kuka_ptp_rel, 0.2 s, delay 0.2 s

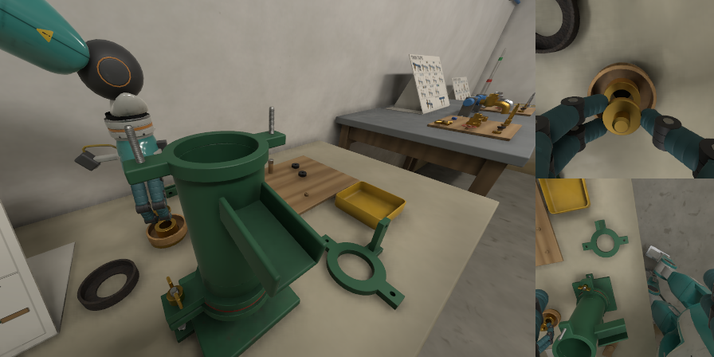R joints 98 72 -54 117 -66 105 44, 362 -197 385, 0 1 -100, -88 -48 -1, 126, tips 0 -75 146, 12 74 147, -12 74 147. L joints 99 51 -113 88 -77 53 71, 497 210 70, 0 0 -100, 93 36 0, 26, tips 0 21 145, 12 -22 146, -12 -22 146. Torso joints 480. Base. Head 0 30. Camera 199 0 309, 87 0 -50, 0 -100 0

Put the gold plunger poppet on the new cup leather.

L: PTP_REL {A1 -0.57, A2 -0.37, A3 0.06, A4 -0.67, A5 0.12, A6 -0.08, A7 -0.35}
L: GRIP(11.1)
